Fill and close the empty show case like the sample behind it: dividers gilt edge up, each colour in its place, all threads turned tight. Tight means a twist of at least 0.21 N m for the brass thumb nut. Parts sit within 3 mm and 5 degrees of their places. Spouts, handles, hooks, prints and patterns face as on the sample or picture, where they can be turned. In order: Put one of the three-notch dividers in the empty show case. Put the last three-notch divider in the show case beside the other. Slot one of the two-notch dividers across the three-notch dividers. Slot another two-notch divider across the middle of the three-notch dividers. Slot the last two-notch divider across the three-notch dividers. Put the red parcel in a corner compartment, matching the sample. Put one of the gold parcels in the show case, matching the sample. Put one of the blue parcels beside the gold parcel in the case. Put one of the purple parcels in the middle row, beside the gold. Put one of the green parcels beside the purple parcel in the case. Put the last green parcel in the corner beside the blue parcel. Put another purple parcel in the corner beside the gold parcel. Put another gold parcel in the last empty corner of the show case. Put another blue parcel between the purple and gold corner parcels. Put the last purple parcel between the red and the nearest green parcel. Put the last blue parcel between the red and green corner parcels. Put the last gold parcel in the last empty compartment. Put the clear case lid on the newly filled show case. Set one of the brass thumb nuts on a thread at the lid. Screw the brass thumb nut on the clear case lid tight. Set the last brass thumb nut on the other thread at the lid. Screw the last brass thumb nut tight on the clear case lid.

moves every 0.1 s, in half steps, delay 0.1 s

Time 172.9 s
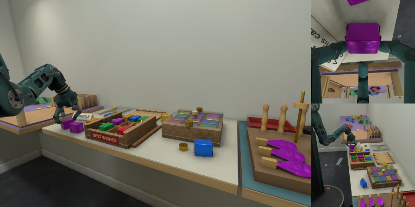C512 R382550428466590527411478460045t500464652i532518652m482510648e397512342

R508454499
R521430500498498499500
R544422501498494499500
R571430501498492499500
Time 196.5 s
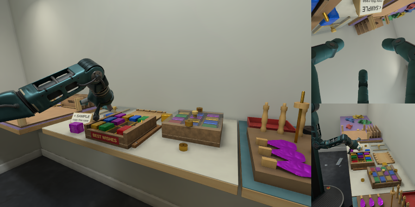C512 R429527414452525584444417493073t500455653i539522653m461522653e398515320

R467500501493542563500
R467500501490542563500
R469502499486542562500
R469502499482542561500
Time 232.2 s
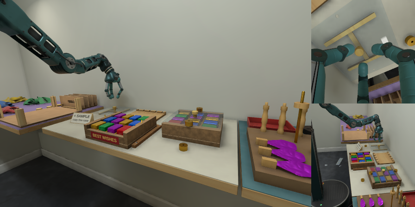C512 R427535491500600498400499497034t500474652i522513652m478513652e392481428

R492498522
hold
hold
hold
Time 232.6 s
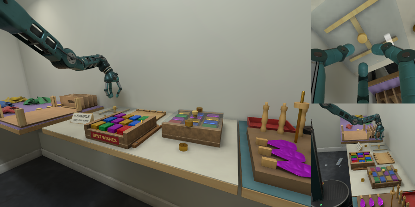C512 R426534494500600500400500497034t500474652i522513652m478513652e391479429

hold
R500502500
R500512500e498514499
R501526498e498530499
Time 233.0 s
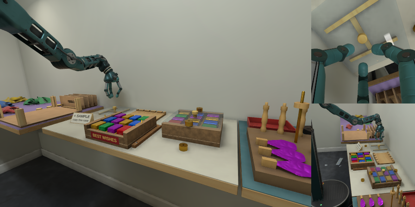C512 R426536494500600500400500497034t500474652i522513652m478513652e391480429

R501538498e498542499
R500540500e500542500
R500534500e500534500
R500518500e500518500
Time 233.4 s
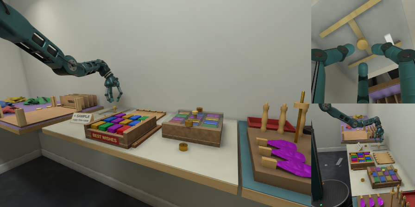C512 R426544494500600500400500497034t500474652i522513652m478513652e391488429

R500504500
hold
hold
hold
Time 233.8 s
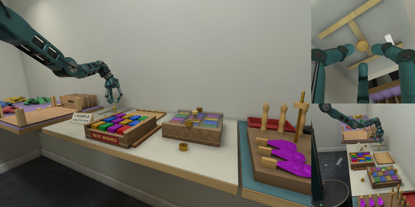C512 R426544493500600500400500497034t500474652i522513652m478513652e391489429

R502522501
R502542501501502498500
R502540501
R499528502500500500500
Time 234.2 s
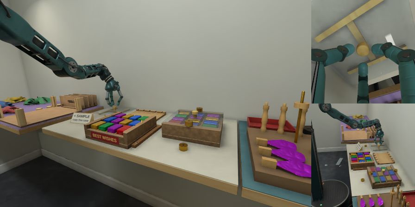C512 R426551494500600500400500498034t500474652i522513652m478513652e391489430

R499522502
R500518500t500503500i498499500m502499500
R500510500t500505500i496498500m504498500
hold
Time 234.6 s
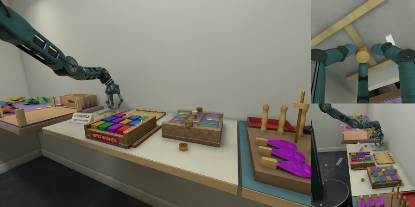C512 R426555494500600500400500498029t500478652i520512652m480512652e392488430

Rt500505500i496498500m504498500
Rt500505500i496498500m504498500
Rt500505500i496498500m504498500
Rt500499500i498499500m504498500
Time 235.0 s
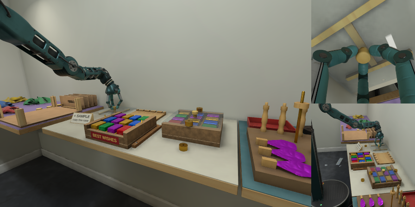C512 R426554494500600500400500498022t500481653i517510653m483510653e392488430

Rt500504498i496498498m504498498
Rt500509495i490494494m510494494
Rt500514494i484491491m515491491
R502498501t500512495i487492493m513492493
R500484500
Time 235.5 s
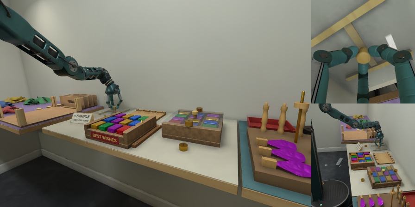C512 R426554494500600500400500498020t500482652i516509652m484509652e392488430

R503466497i487492493m513492493
R507442482
R515424465
R524428439t500513494i485491492m515491492
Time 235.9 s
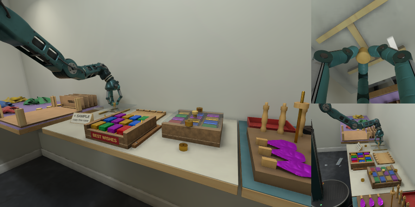C512 R427543490500600500400500498020t500482652i516509652m484509652e392492426

R532444414
R538462398
R541476392
R542488391
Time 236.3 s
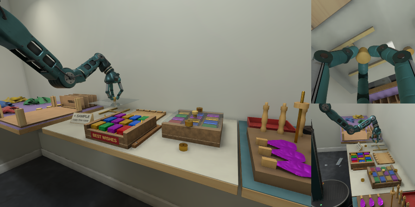C512 R436534467500600501400500498019t500482652i516509652m484509652e395504414

R542494391
R542498394
R542500394
R541500392
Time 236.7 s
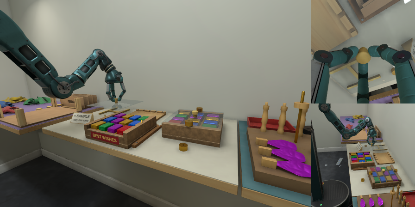C512 R444534446500600501400500498019t500482652i516509652m484509652e397512399

R541500392
R541500392
R541502392
R541506395
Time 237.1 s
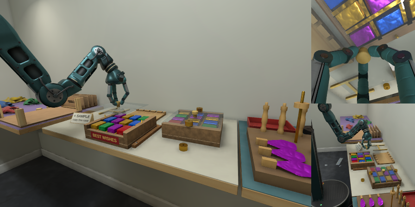C512 R453534423500600501400500498019t500482652i516509652m484509652e398517386

R541508398
R532514417
R523518440
R512512468
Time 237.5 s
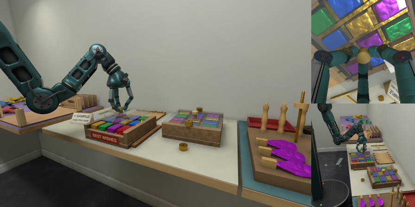C512 R460537405500600501400500498019t500482652i516509652m484509652e398520377

R504504490
hold
hold
R499500502500498497500
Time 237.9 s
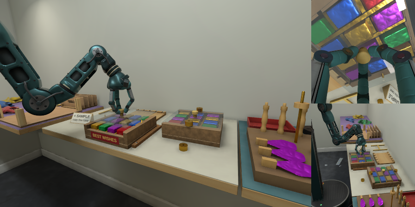C512 R460538403500600500400500498019t500482652i516509652m484509652e397520376

R497502500498496496500
R498504499
R500506500
R500508500
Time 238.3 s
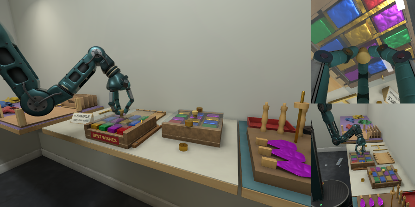C512 R460539403502600499400502496019t500482652i516509652m484509652e396520376

R500508500
R500508500
R500508500
R500508500
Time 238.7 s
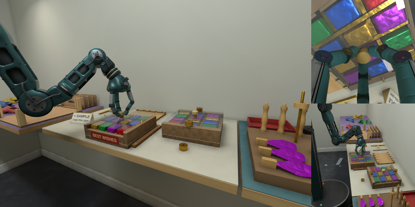C512 R460541403502600499400502496019t500482652i516509652m484509652e395521375

R500508500
hold
hold
hold
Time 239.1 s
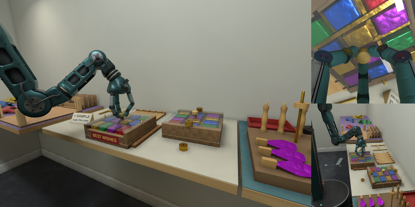C512 R460542403502600500400502496023t500481653i517510652m483510652e394521375

R500500500t500506497i492495496m508495496
Rt500501500i499500500m501500500
Rt500499500i501500500m499500500
Rt500498500i501501500m499501500
Ri502501500m498501500
Rt500498500i502501500m498501500
Rt500496500i504502500m496502500
Rt500496500
hold
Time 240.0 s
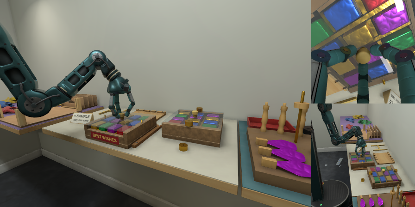C512 R460542403502600499400502496030t500477653i520512652m480512652e394521375

hold
R500492500t500499500
R500476500
R515462489500502500500
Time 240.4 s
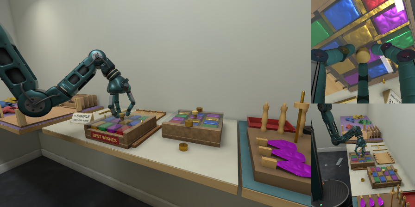C512 R460540403502600500400502496033t500475653i522512652m479512652e396520375

R542456473500506500500
R568462456502510501500t500498500i502501500m498501500
R588476441502514501500
R596488435500518500500
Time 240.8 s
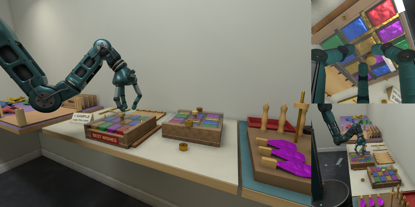C512 R476532393501600500400501505036t500473653i523513652m477513652e408516376

R599492435500520500500
R598496436500520500500
R598502436500520500500
R598508436498520499500
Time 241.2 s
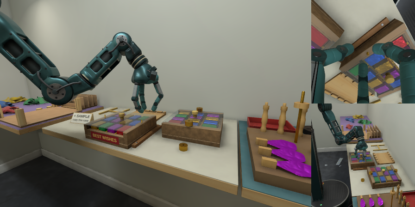C512 R495532380500600500402500518037t500473653i523513652m477513652e423508372

R598514436498520499500
R595528439500520497500
R588546444500518497500
R568558456500514497500
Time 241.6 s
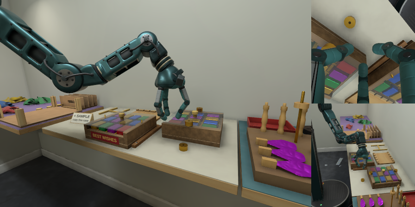C512 R515538367499600500405499532037t500473653i523514652m477513652e435498367

R541562474500508497500
R516550490500504497500
R504526501
hold
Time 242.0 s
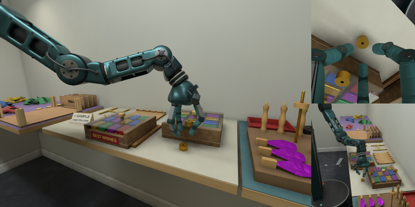C512 R521547363500600500407500536037t500473653i523514652m477513652e439495366

hold
hold
R500528500
R500550500
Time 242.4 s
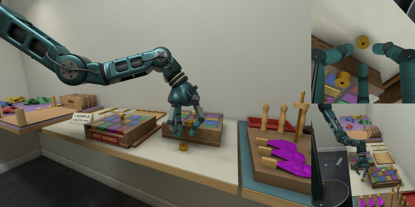C512 R521549363501600500407500536037t500473653i523514652m477513652e438495366

R498550499499502502500
R500536500
R502526501
R500520500
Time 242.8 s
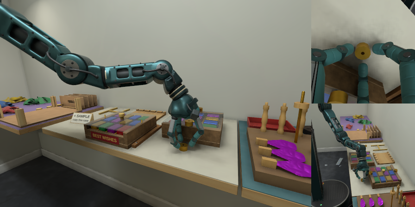C512 R521559363500600500407500537037t500473653i523514652m477513652e439494366

R500512500
hold
hold
Rt500503500i498499500m502499500
Rt500505500i496498500m504498500
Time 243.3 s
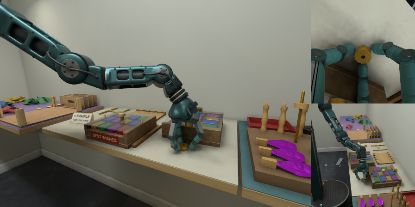C512 R521560363500600500407500537037t500473653i523513652m477513652e439494366

Rt500505500
Rt500505500i496498500m504497500
Rt500505500i496498500m504497500
Rt500503500i496498500m504497500
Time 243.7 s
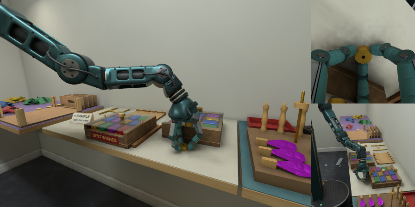C512 R521560363500600500407500537027t500479653i519511653m481511653e439494366

Rt500503499i497498499m503498499
Rt500506497i492496496m508496496
Rt500511495i487493493m513493493
Rt500512494i486492492m514492492
Rt500511495i487492493
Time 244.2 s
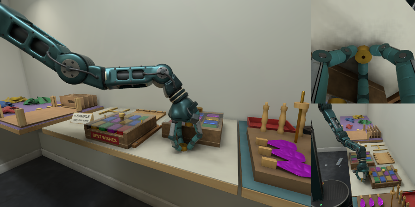C512 R521560363500600500407500537024t500480653i518510652m482510652e439494366

hold
hold
R499494502
R500482500e498484499
R500466500e498466499
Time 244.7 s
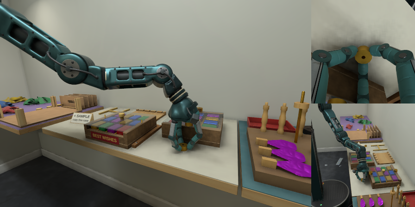C512 R521559363500600500407500537024t500480652i518510652m483510652e439493366

R500452500e498458499
R497448500e497460500
R500452500e498460499
R500460500e500462500
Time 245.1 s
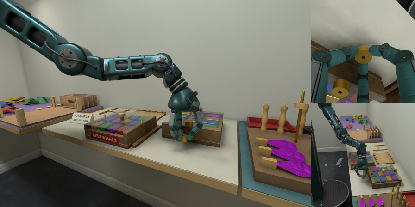C512 R521549363500600500407500537024t500480652i518510652m483510652e439484366

R500462500e500462500
R500462500e500460500
R500472500e501458498
Re501472498
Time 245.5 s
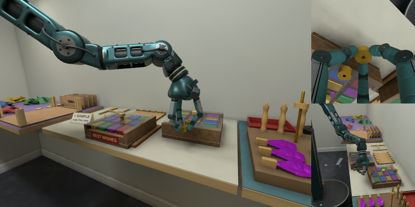C512 R521541363500600500407500537024t500480652i518510652m483510652e439476366

hold
hold
hold
hold
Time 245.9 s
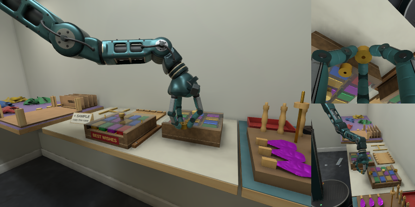C512 R521541363500600500407500537024t500480652i518510652m483510652e439474366

R480488514500496500500
R458478530500494500500
R435482547500490500500
R422488557500486500500
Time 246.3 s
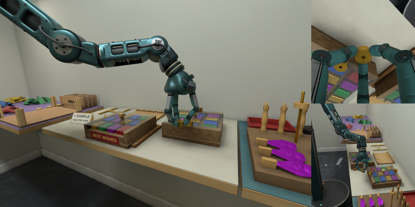C512 R515538368500600500406500534024t500480652i518510652m483510652e430483368

R414494563502482501500
R415498561502482501500
R415502561500482500500
R419504560500484500500
